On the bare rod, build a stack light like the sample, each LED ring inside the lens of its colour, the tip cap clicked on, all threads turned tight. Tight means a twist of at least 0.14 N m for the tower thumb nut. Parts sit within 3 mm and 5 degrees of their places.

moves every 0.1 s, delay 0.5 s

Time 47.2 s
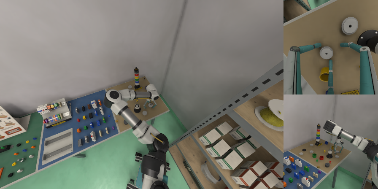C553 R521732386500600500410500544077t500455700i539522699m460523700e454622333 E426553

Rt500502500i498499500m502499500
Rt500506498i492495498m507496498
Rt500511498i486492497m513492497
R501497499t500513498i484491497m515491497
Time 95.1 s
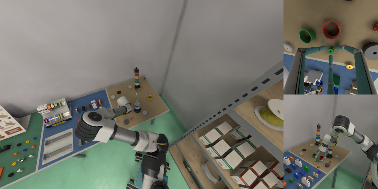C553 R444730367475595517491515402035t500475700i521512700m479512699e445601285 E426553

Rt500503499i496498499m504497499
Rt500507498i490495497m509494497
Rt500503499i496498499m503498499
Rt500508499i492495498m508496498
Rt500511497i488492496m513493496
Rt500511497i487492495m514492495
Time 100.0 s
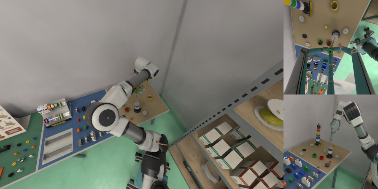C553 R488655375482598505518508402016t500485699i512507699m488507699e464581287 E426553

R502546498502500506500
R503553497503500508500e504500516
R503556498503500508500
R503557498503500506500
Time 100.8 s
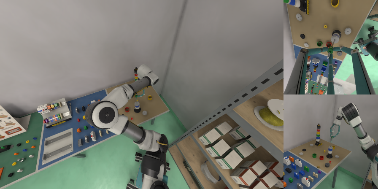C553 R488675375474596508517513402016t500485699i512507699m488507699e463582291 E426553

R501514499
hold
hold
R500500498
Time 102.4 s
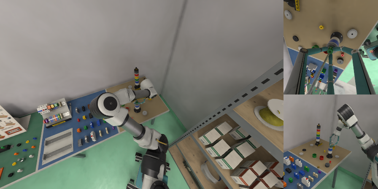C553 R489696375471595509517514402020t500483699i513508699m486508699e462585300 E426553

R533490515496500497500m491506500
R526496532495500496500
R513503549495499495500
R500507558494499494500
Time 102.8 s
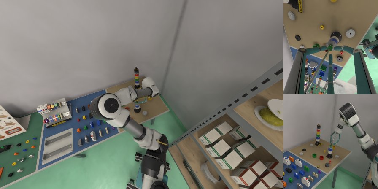C553 R494688374471595509517515403038t500473699i521513699m478512699e466581297 E426553

R482508556493499494500
R468508548492500494500
R452510533492500493500
R442514519491499492500
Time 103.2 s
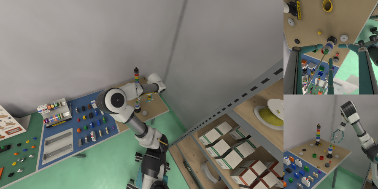C553 R505685382475597504517509402064t500461699i533519699m467519699e470582310 E426553

R437519506491499491500
R438524498490499492500
R440529492490500492500e476535505
R442532489491500493500
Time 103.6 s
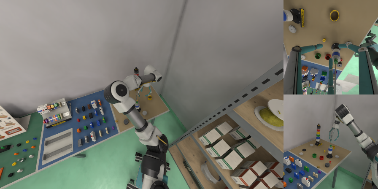C553 R498688398481598495519499402064t500461699i533519699m467519699e467593323 E426553

R444534487492499493500
R445535485492499494500
R448535485493499495500
R452534486494500496500
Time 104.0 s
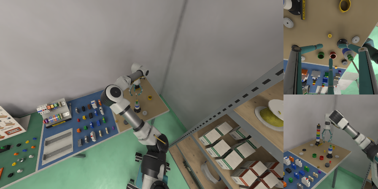C553 R478696400492598483519485403064t500461699i533519699m467519699e457605324 E426553

R463528488496500497500
R474522491497500498500
R487512495
hold
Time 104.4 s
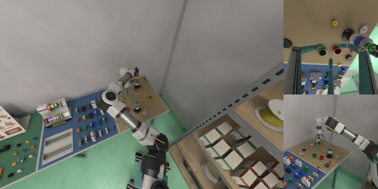C553 R459708395502596473518473405064t500461699i533519699m467519699e450617324 E426553

hold
hold
hold
hold
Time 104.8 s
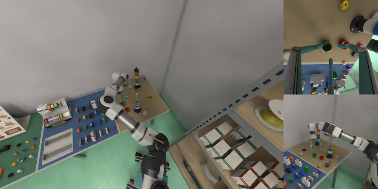C553 R446718391506594468517467407064t500461699i533519699m467519699e447625324 E426553

hold
R501505499
R501512499501501500500
R501519500
R501520500
R501518499
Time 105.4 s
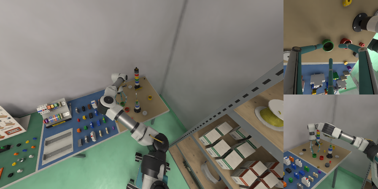C553 R445719391506594468517467407064t500461699i533519699m467519699e447625324 E426553

R501515498500500500500
R501509498
hold
R501500499
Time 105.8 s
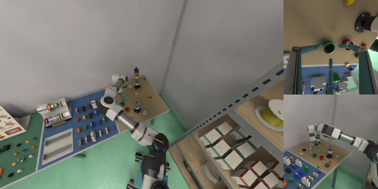C553 R446724392506595468516468407064t500461699i533519699m467519699e446628325 E426553

hold
hold
hold
Rt500502500i499499500m502499500
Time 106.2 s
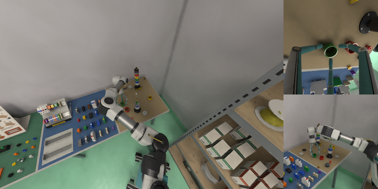C553 R446729391506595468516467407064t500461699i533519699m467519699e446630325 E426553

Rt500508500i494496500m507496500
Rt500512500i491494500m510494500
Rt500502500i498499500m502498500
Rt500505499i493496499m508495498
Rt500509498i488493497m513493497
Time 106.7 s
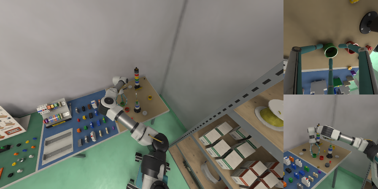C553 R446729391506595468516467407063t500462699i533519699m467519699e446630326 E426553

R501496498t500511498i486492497m514492497
R501486498
R501473498
R502456498
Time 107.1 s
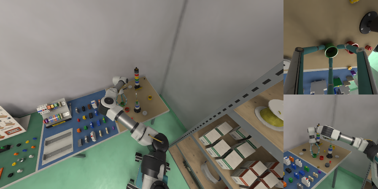C553 R446729391506595468516467407049t500469699i527516699m473515699e446630326 E426553

R505444497
R510436494
R515434491
R520436488e512467493
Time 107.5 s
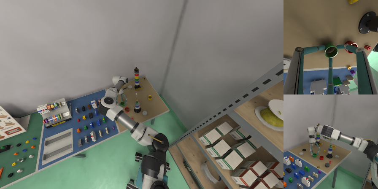C553 R446725391506595468516467407046t500471699i526515699m475514699e446628325 E426553

R523438486e513467491
R527440482e514466489
R528440480
R529441477
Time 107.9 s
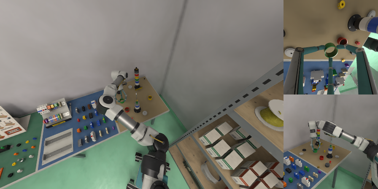C553 R448706390505595468516468407046t500471699i526515699m475514699e448618321 E426553

R530443476
R531444476
R532445475
R533446475
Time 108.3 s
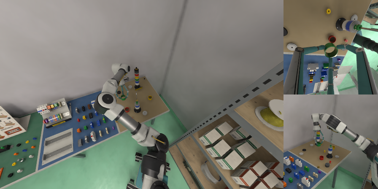C553 R457685385505595468516468407046t500471699i526515699m475514699e452604315 E426553

R534449476
R534459480e519478491
R533471485
R530485490
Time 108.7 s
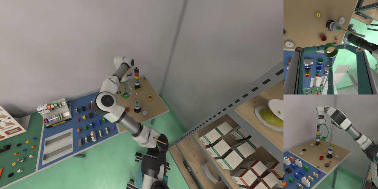C553 R467665377505595468516468407046t500471699i526515699m475514699e457594307 E426553

R526495495
R517499497i487494497m513494496
hold
R503499498
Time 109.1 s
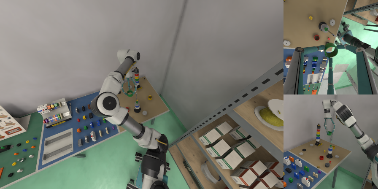C553 R480650370505595468516468407046t500471699i526515699m475514699e463585301 E426553

hold
hold
hold
hold
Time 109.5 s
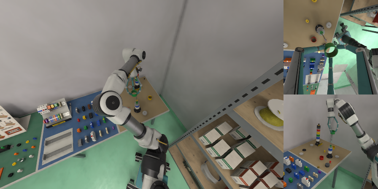C553 R485649369505595468516468407046t500471699i526515699m475514699e465583301 E426553

R504500507501500500500
R508502515502500500500
R510508518
R509514514502500500500
R505524507
R502532502
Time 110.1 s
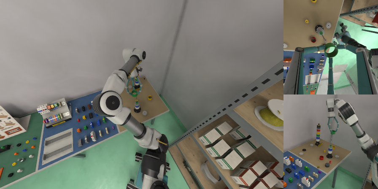C553 R485650370506595468516468407046t500471699i526515699m475514699e465583302 E426553

R501542500500500500500e492512511
R501549499499500500500
R501553499
R500554499499500500500
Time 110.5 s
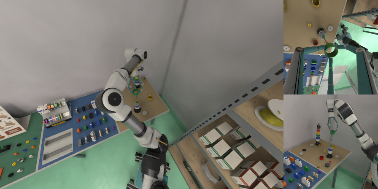C553 R488656376506595470516469406046t500471699i526515699m475514699e465585306 E426553

R500554499
R501553498
R501544498
R501533498
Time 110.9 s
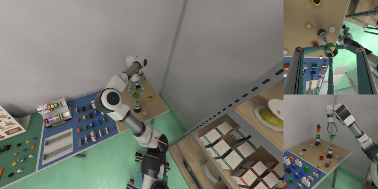C553 R488671376506595469516468407046t500471699i526515699m475514699e462589309 E426553

R501520498
R501513499
hold
hold
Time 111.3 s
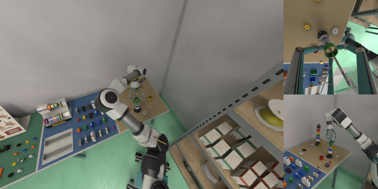C553 R488691376506594468516467407046t500471699i526515699m475514699e458596313 E426553

hold
hold
Rt500504499i493497498m507497498
Rt500499500i500500501m500500501
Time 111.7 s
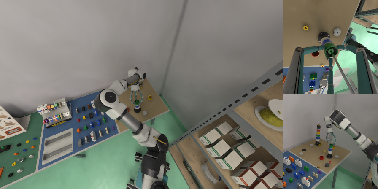C553 R488696376506595468516468407046t500471699i526515699m475515699e457598314 E426553

Ri501500500m499500500
R501496499t500498500i501500500m499501500
R501487499t500498500i502501499m499501499e505496503
R501476500t500497500i502501500m498501500
R499470508t500492500i507504500m493504500
R498470517t500487500i511506500m489506500
